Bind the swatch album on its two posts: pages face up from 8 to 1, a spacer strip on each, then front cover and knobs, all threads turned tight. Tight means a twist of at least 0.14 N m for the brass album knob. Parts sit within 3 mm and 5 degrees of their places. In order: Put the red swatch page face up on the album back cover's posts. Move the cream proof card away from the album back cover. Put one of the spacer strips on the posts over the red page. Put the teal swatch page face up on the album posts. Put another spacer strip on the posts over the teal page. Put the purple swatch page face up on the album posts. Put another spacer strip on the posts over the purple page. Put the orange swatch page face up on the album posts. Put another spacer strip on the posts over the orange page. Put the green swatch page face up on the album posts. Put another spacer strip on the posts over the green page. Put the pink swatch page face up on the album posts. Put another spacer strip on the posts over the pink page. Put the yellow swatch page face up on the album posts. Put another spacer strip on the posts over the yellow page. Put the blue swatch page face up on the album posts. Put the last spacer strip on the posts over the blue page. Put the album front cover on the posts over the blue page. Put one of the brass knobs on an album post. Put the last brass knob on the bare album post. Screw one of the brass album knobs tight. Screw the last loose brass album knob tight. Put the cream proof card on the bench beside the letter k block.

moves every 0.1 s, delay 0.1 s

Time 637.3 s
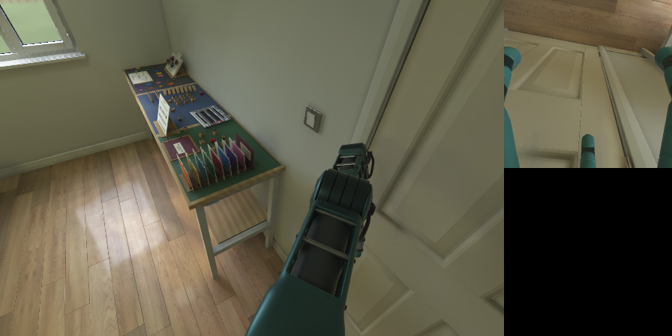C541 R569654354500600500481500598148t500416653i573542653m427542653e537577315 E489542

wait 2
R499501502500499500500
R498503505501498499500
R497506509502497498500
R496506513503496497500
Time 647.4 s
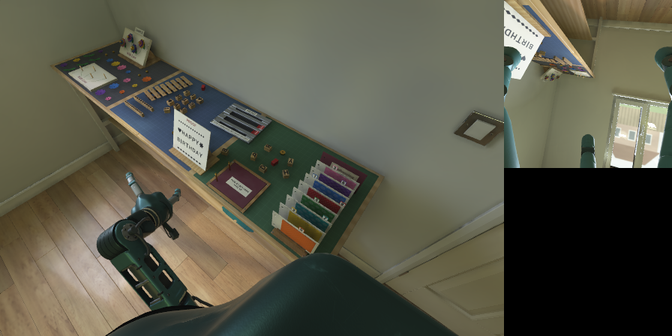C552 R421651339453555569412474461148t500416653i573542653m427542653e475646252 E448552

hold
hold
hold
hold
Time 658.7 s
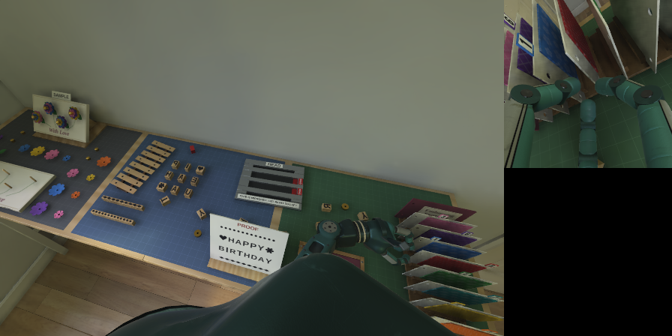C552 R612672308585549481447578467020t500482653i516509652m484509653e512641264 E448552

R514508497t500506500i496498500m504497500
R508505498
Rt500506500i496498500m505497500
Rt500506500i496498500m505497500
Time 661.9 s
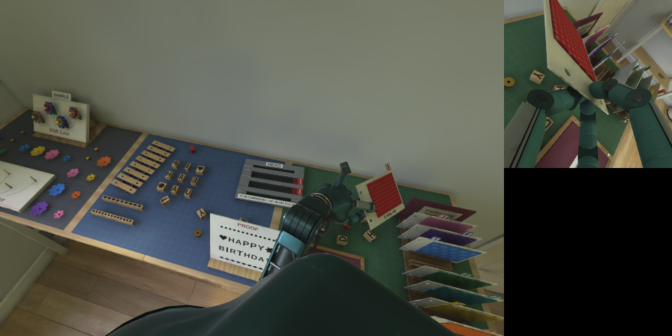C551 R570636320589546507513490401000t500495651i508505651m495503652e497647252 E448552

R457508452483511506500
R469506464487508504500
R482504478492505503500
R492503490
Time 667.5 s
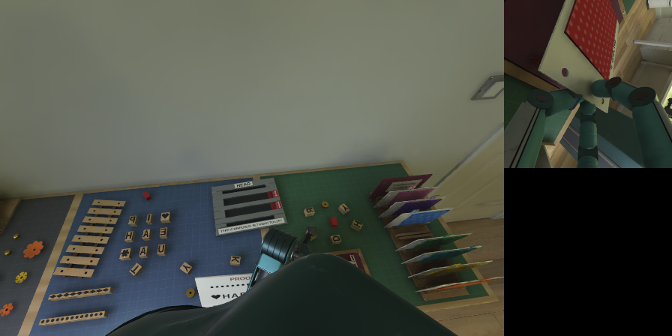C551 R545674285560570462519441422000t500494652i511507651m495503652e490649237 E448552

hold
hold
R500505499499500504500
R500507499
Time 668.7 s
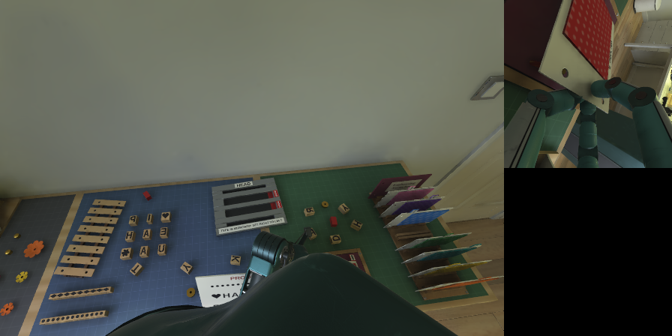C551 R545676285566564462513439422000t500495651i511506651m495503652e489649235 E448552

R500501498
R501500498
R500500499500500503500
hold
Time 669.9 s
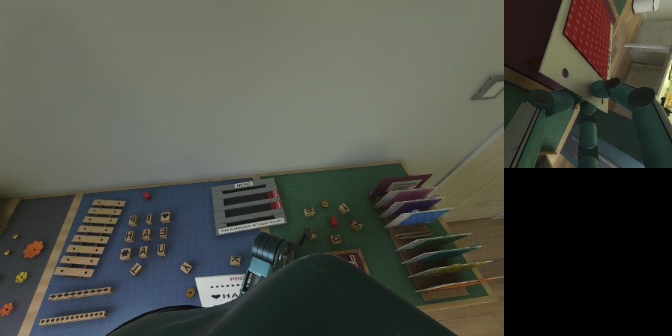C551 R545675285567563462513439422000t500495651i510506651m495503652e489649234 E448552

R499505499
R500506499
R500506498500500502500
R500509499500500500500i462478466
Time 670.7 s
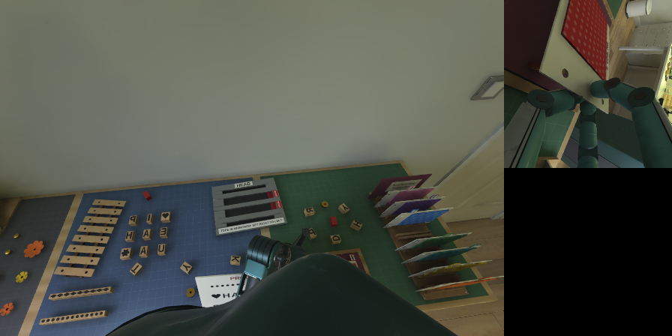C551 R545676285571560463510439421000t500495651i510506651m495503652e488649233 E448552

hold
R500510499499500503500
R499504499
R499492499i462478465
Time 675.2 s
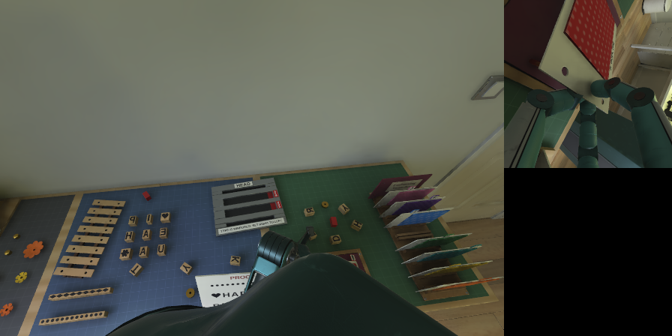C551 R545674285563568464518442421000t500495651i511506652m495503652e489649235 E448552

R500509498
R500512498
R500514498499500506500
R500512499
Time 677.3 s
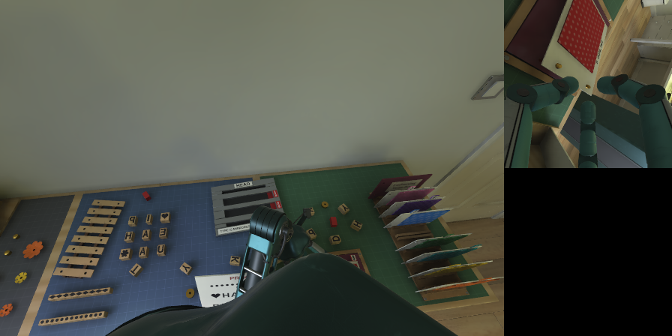C552 R540662292561569461515441420025t500479652i518510652m482511652e492648247 E448552

R502500499502501500500t500502500i498499500m502499500
R510503493510507503500t500505500i496497500m504497500
R519506486519514506500
R519512480524517508500t500505500i495497500m505497500
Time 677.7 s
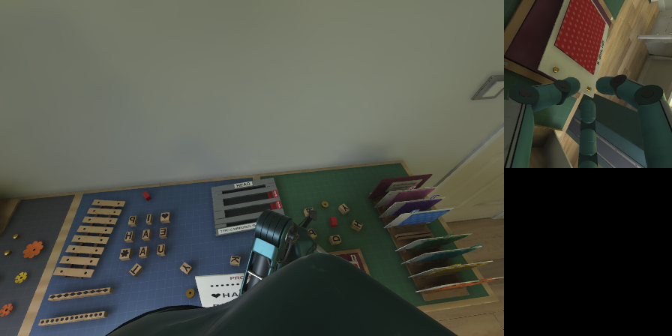C552 R543663290557574463510450414020t500482652i516509653m484509653e493648246 E448552

R514517480524516507500t500505500i495497500m505497500
R507520487515510504500t500505500i495497500m505497500
R503519496506504501500t500501500i498499499m502499499
R501516501501500500500t500507497i490494495m510494495
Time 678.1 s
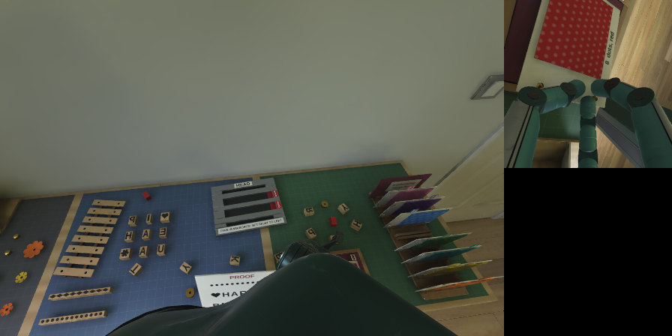C551 R548671285544587476496475403008t500488652i511506653m489506653e488649237 E448552

R501511501t500502500i499499500m502499500
R502505501t500505498i494496497m506496497
R502502501t500504498i494496497m506497497
R500500501t500499501i501501501m499501501
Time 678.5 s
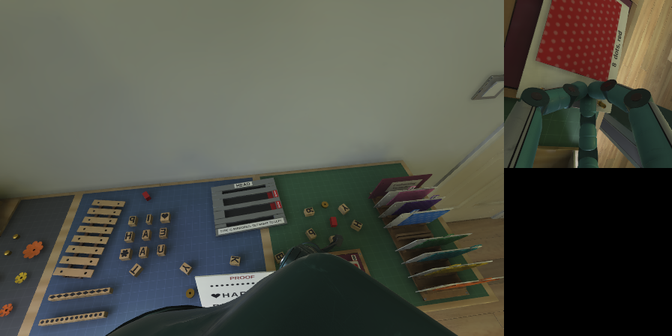C552 R548675285544587476496475403000t500491651i507504651m493504651e487649234 E448552

hold
hold
R501498498
R499487499
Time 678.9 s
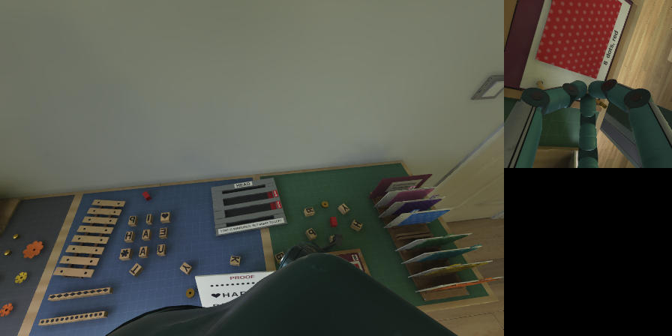C552 R548674285544587476497475403003t500490653i508505652m492505652e487649234 E448552

R495477500
R495481501
hold
R500499500
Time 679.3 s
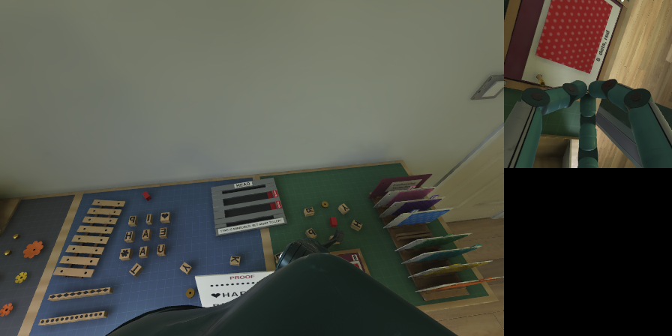C551 R547668285544587476497475403003t500490653i508505652m492505652e488649236 E448552

hold
R502497502501501499500t500498500i503502500m497502500
R511481513506502496500t500492500i507504500m492504500
R521462525511504492500t500487500i512507500m488507500
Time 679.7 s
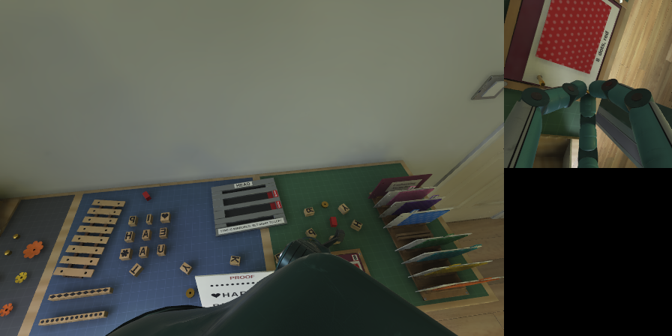C551 R548667286544587477495476403006t500489653i510506652m490506652e489649237 E448552

R523451532514505491500t500486500i512507500m488507500
R520449534515505492500t500491500
R517447531516505492500
R515447526516505492500
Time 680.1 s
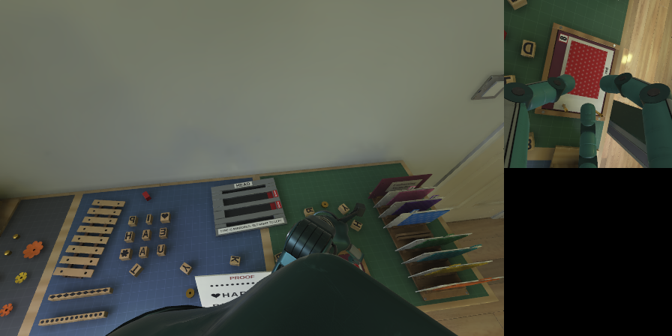C552 R557646299553584491487498401034t500474653i521512652m478512652e497648249 E448552

R511459518512504494500
R506475511507502496500
R503490505503501498500
R501497501
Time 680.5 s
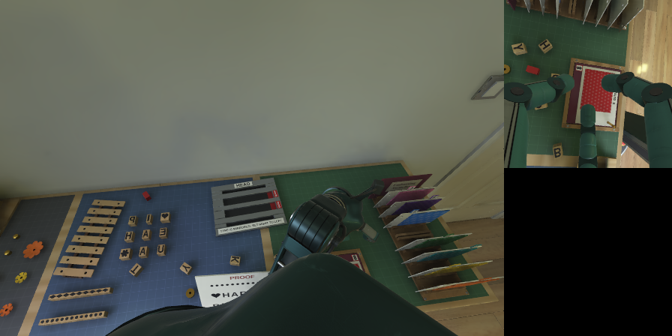C552 R561631307559580501483514402036t500474653i523513652m477513652e505644260 E448552

hold
hold
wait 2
B498500500
B492500501
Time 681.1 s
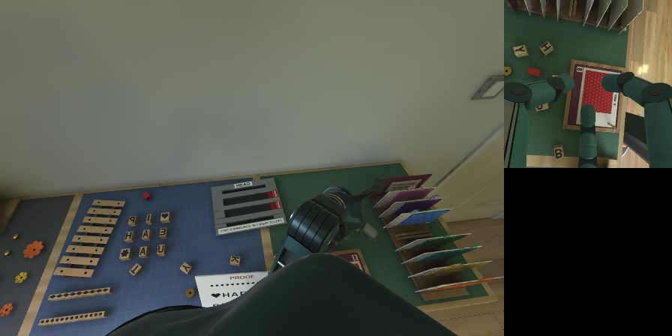C552 R561631307560580501483514403036t500474653i523513652m477513652e505644261 E448552

B483500501
B473500499
B465501495
B457501494
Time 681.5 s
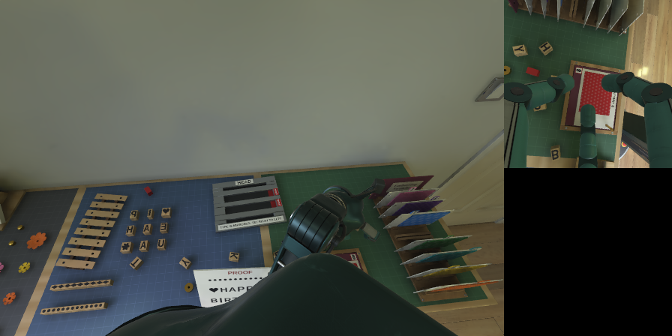C552 R562631306560580501483514403036t500474653i523513652m477513652e506644260 E448552

B450501496
B443502499
B437502501
B434502505
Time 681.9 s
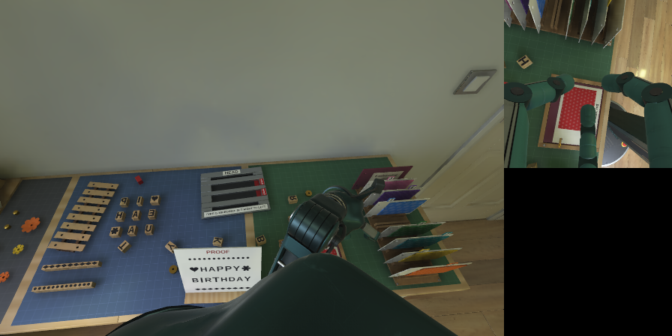C552 R561631307560580501483514403036t500474653i523513652m477513652e505644260 E448552

B430502508
B429502509
B427501511
B428501513
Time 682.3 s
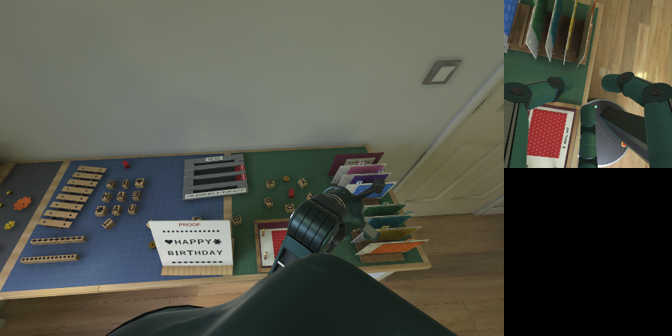C551 R561631307560580501483514403036t500474653i523513652m477513652e505644261 E448552

B429501513
B432501512
B436501513
B441501513
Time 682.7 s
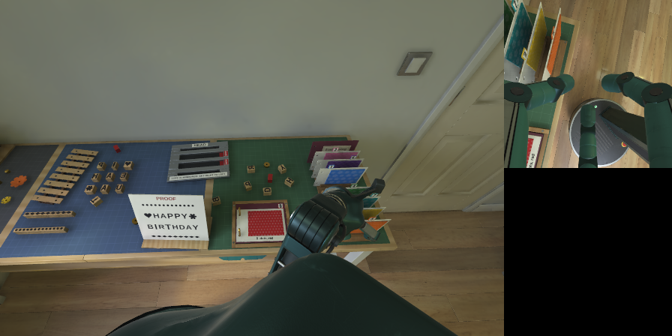C551 R561631307560580501483514403036t500474653i523513652m477513652e505644261 E448552

B447501512
B454501510
B461501509
B469501508
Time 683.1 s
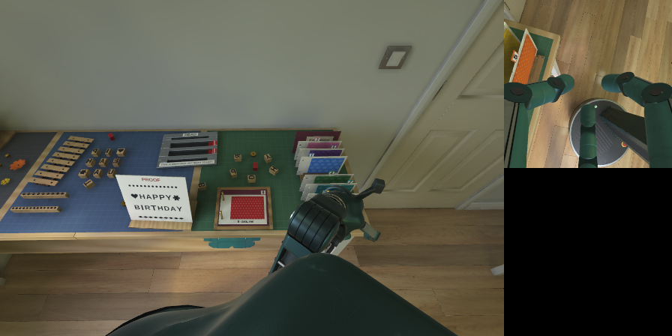C551 R561631307560580501483514403036t500474653i523513652m477513652e504644261 E448552

B478501507
B487501505
B497501504
B507501505
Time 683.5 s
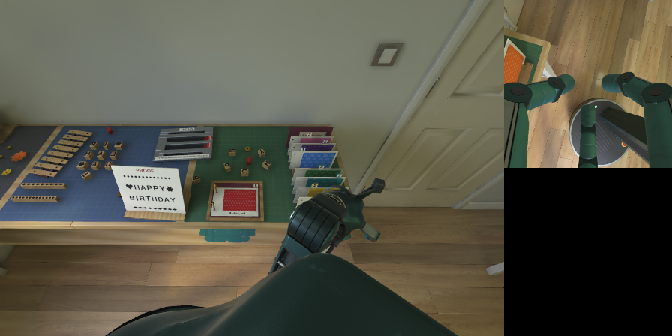C551 R561631307559580501483515403036t500474653i523513652m477513652e504644261 E448552

B518501510
B528501516
B536501521
R497500502 B545501527
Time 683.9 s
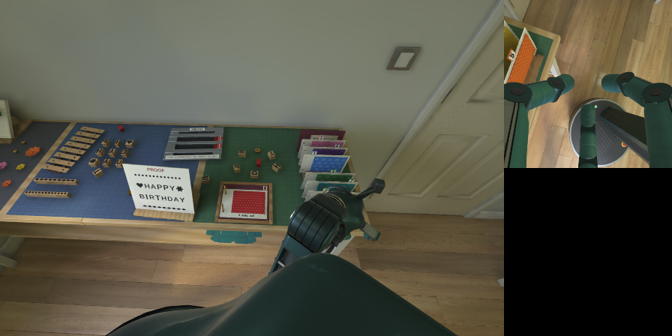C551 R561631307559580501483514403036t500474653i523513652m477513652e504644261 E448552

B553502534
B559502541
B564502546
B568503549
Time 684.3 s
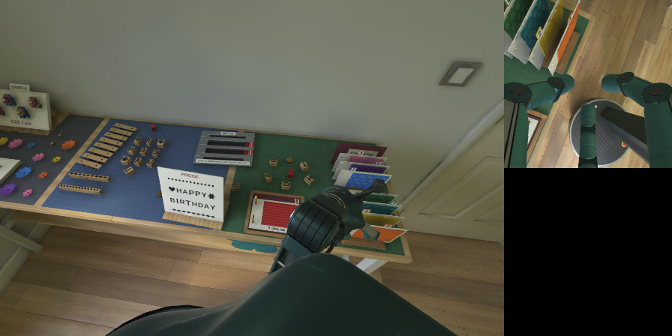C551 R561631307560580501483514403036t500474653i523513652m477513652e504644261 E448552

R498499500 B570503552
B571503552
B570503551
B568503552
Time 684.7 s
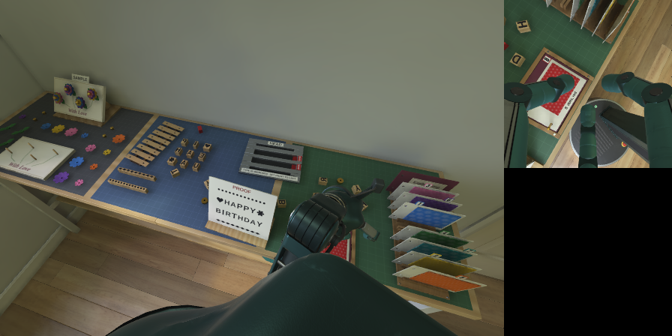C552 R561631307560580501483514403036t500474653i523513652m477513652e505644261 E448552

B564503549
B560503545
B553502539
B545502532
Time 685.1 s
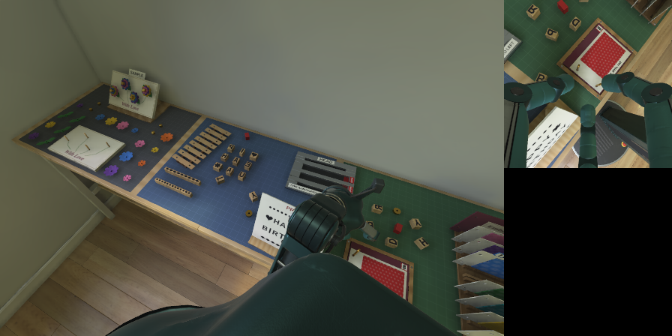C552 R561631307560580501483514403036t500474653i523513652m477513652e505644260 E448552

R502500498 B537501526
B528501519
B518500512
hold
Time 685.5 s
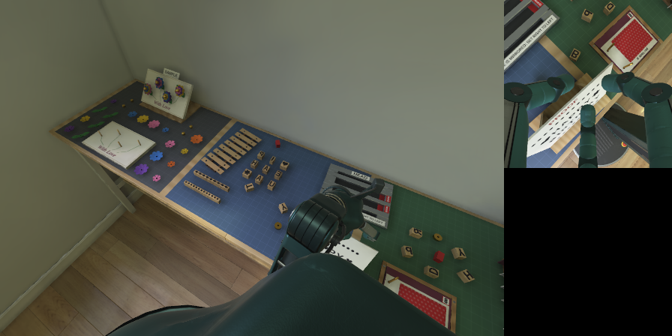C552 R561631307560580501483514403036t500474653i523513652m477513652e506644260 E448552

R503500498
hold
hold
hold
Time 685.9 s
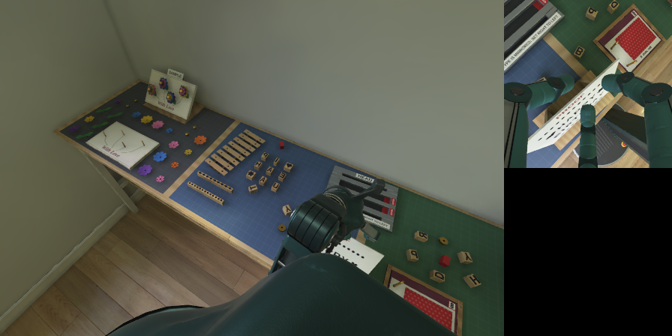C551 R561631307560580501483514403036t500474653i523513652m477513652e505644261 E448552

hold
hold
hold
hold
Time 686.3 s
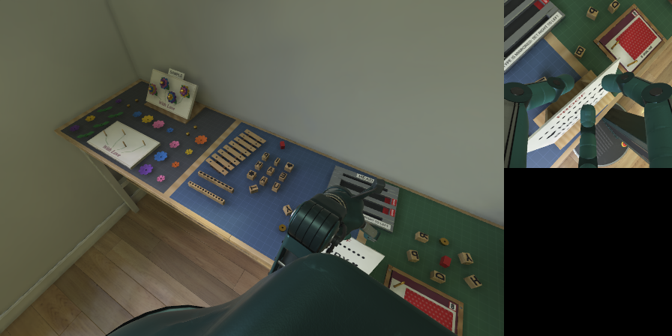C552 R561631307560580501483514403036t500474653i523513652m477513652e505644261 E448552

hold
hold
R494498508502510506500
R489496515503520513500
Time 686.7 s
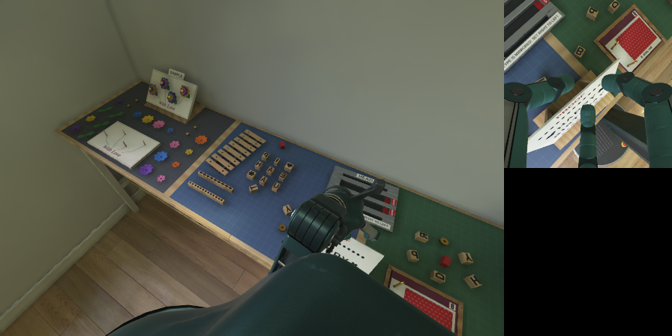C551 R561631307560580501483514403036t500474653i523513652m477513652e505644261 E448552

R488501519502525516500
R489509517501523515500
R493514510500516511500
R497513504500508506500
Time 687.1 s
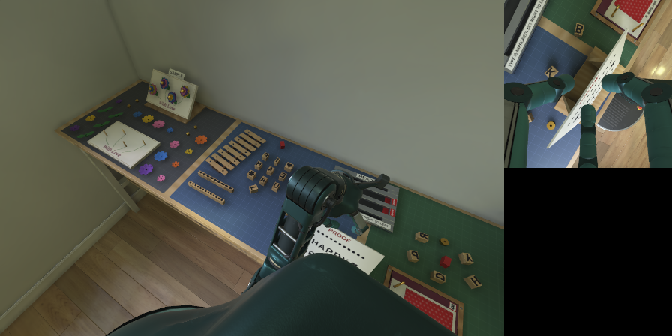C552 R556632313541590488451510413036t500474653i523513652m477513652e508638274 E448552

R499509499500503502500
R500503499
R500500500500500500500
hold
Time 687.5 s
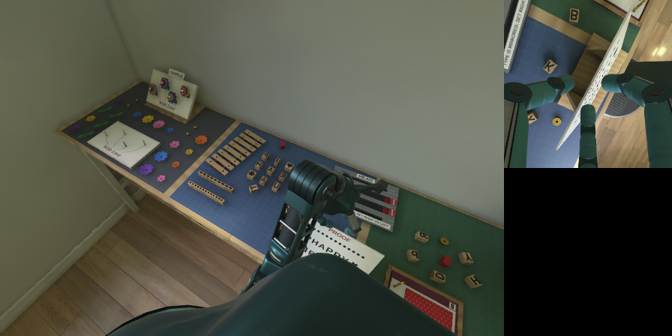C551 R555636314535593485444507417036t500474653i523513652m477513652e508638275 E448552

R501502500t500501500i499500500
R501511495m501500500
R501520490t500503500i498499500m502499500
R500523490t500504499i496498499m504498499
